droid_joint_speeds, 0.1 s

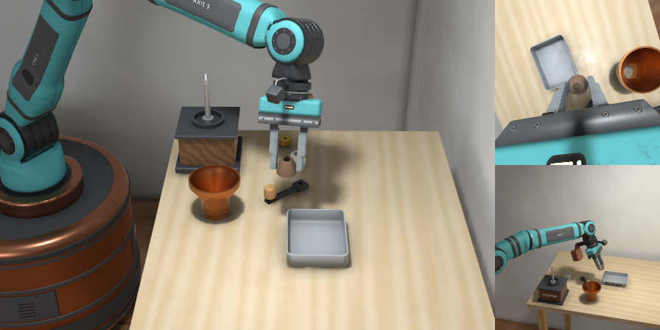R joints 1 27 71 -22 72 -111, 961 -91 128, 17 -36 -92, -90 -43 0, 37. Camera 1664 -1142 939, -51 67 -54, 81 59 -2

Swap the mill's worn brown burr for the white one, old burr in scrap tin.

[0.06, 0.36, -0.40, 0.03, 0.00, -0.03, 0.76]
